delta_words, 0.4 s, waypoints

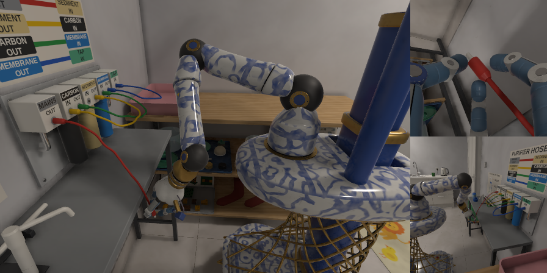R -157 522 492, -52 85 8, -85 -53 2, 28, tips 0 -22 146, 19 11 147, -19 11 147. Base. Camera 1226, 0 46 89, 100 -1 0

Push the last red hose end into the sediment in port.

R left 3 down 3 away 1 tipaway 0 close 3t500503500i498499500m502498500 B500500500
